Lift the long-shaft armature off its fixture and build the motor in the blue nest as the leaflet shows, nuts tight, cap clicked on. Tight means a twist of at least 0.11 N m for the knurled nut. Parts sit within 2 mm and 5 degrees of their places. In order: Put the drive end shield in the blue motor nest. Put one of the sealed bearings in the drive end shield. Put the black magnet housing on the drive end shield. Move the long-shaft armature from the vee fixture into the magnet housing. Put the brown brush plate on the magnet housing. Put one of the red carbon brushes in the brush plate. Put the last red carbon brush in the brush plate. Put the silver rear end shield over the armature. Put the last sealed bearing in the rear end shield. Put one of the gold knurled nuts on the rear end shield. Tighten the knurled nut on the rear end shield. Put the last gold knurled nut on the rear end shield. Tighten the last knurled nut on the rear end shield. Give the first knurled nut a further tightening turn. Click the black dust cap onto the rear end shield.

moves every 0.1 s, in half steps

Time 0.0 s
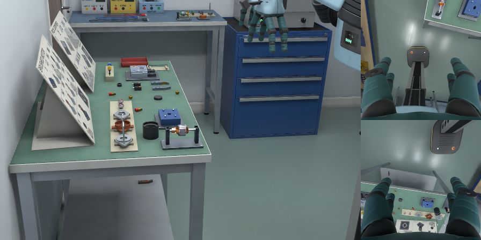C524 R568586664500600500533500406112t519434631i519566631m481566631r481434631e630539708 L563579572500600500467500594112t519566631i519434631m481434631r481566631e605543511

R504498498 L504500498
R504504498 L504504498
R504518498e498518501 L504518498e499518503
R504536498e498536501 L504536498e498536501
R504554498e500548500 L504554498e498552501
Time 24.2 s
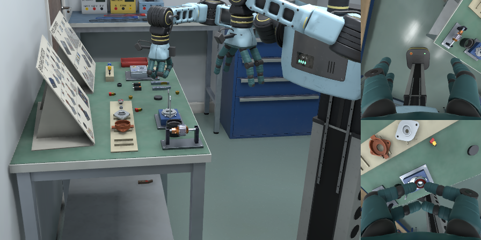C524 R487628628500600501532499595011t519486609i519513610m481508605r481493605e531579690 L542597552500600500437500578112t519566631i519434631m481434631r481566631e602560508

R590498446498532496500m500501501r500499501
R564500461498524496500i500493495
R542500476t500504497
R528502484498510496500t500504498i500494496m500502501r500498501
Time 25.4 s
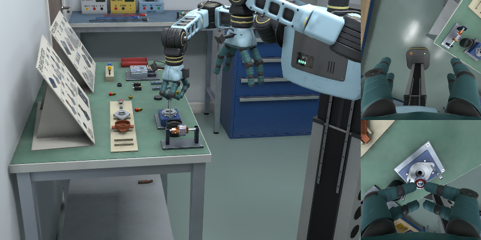C524 R498645622503600501545498589011t519486609i519513610m481511607r481490607e530581690 L542597552500600500437500578112t519566631i519434631m481434631r481566631e602560508

R504562500i500492495m500497498r500503498
R504546500t500505496i500492494
R504530500
R503518501t500504497i500493495m500501500r500499500
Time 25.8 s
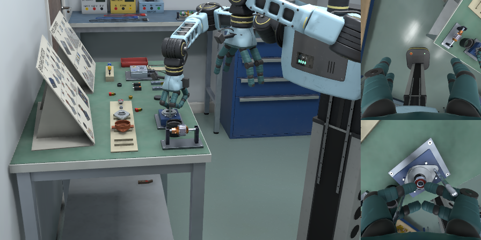C524 R498653622502600500545498589011t519486609i519513610m481509605r481492605e529583689 L542597552500600500437500578112t519566631i519434631m481434631r481566631e602560508

R503510501t500503499i500495497m500503502r500497502
R502504499t500502499i500496497
hold
hold
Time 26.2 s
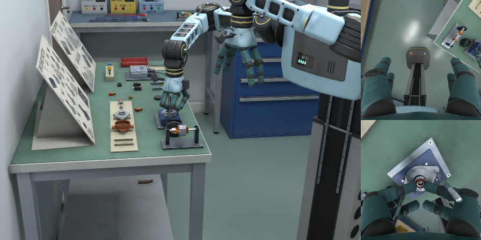C524 R498654622502600500545499589011t519486609i519513610m481511607r481490607e529583689 L542597552500600500437500578112t519566631i519434631m481434631r481566631e602560508

Rt500503498i500495497
hold
hold
R502502499499500498500
R502504499498500494500
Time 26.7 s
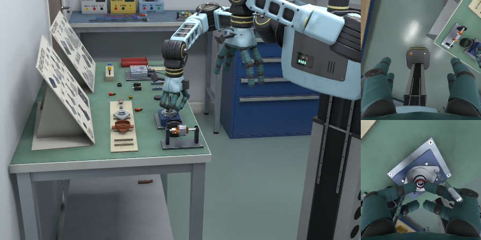C524 R498654621502600500545499589011t519486609i519513610m481511607r481490607e529583689 L542597552500600500437500578112t519566631i519434631m481434631r481566631e602560508

R502506499
R502506499
R502504499
hold
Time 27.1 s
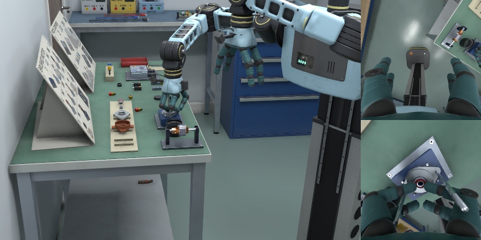C524 R498655621505600499545498589011t519486609i519513610m481511607r481490607e529584689 L542597552500600500437500578112t519566631i519434631m481434631r481566631e602560508

hold
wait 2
Rt500502499i500497498
Rt500500501i500499500
Rt500498500i500502500m500502500r500498500
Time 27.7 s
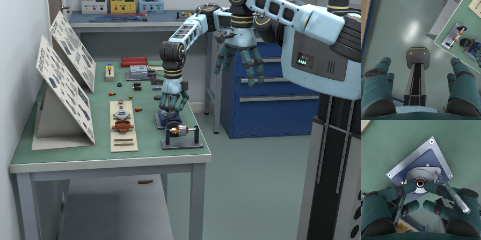C524 R498655621505600499545498589011t519486610i519513610m481511607r481489607e529584689 L542597552500600500437500578112t519566631i519434631m481434631r481566631e602560508

Rt500495500i500505500m500505500r500495500
Rt500494500i500508500m500507501r500492501
Rt500496500i500506500m500506501r500493501
Rm500505501r500495501
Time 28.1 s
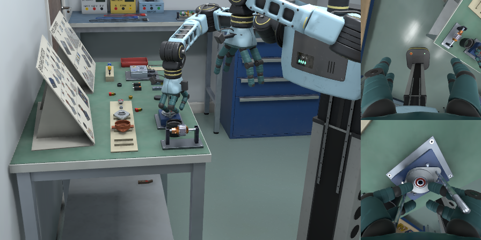C524 R498655621505600499545498589023t519480610i519520610m481518608r481482608e529584689 L542597552500600500437500578112t519566631i519434631m481434631r481566631e602560508

Ri500501499r500497501
R502492499
R504482500
R504462500
R503438501
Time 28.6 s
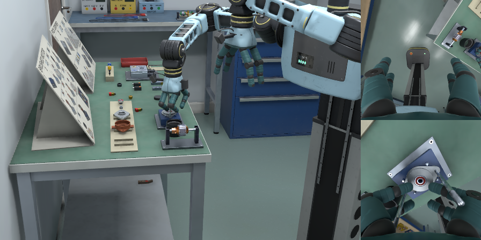C524 R498653621505600499545498589024t519480610i519520609m481520608r481480609e529583689 L542597552500600500437500578112t519566631i519434631m481434631r481566631e602560508

R502422499
R502414499
R504422498
R504438500
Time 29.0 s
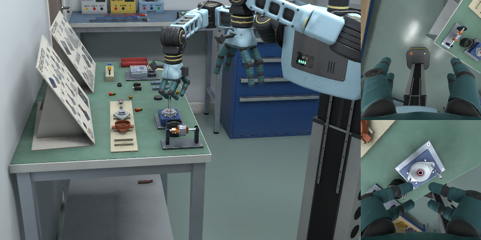C524 R498641621504600499545499589024t519480610i519520609m481520608r481480609e530581690 L542597552500600500437500578112t519566631i519434631m481434631r481566631e602560508

R503456501
R503470501
R502482499
hold
